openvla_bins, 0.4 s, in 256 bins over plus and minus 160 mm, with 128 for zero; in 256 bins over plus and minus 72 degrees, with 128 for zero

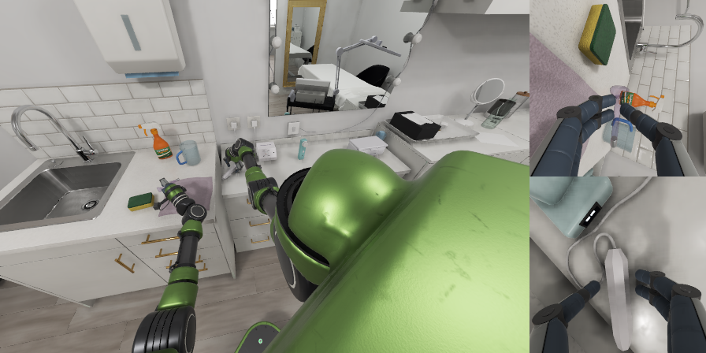R -191 -55 1094, -12 56 82, 87 46 -19, 48, tips 0 -33 145, 12 32 146, -12 32 147. L -434 46 783, -70 -20 69, -25 -84 -49, 4, tips 0 11 145, 12 -10 146, -12 -11 146. Camera 739, 0 -73 -69

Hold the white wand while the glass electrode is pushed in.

128 128 128 128 128 128 73 128 134 128 128 122 128 128 122 128 128 128 128 128 128 128 0 128 128 128 128 128 128 128 128 128
